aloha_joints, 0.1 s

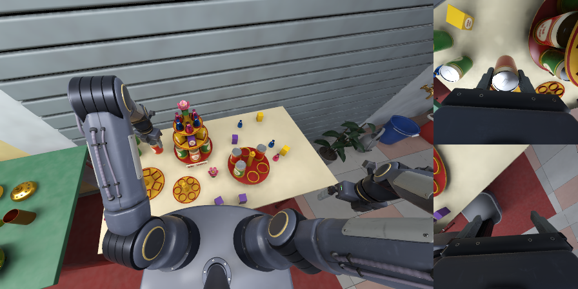R joints 32 -9 -24 129 -21 44 -24, 177 -439 219, 0 0 -100, -32 -95 0, 110. L joints -10 47 -37 92 10 42 -38, 495 326 120, 0 0 -100, -24 -97 0, 52. Torso joints 573. Base. Head 0 56. Camera 43 0 794, 56 0 -83, 0 -100 0
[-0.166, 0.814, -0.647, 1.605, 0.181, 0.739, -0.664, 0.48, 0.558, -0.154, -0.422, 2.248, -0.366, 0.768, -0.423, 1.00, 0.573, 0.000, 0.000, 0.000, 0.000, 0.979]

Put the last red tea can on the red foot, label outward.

[-0.195, 0.784, -0.660, 1.623, 0.168, 0.756, -0.649, 0.43, 0.558, -0.154, -0.423, 2.248, -0.366, 0.767, -0.425, 1.00, 0.573, 0.000, 0.000, -0.001, -0.001, 0.978]
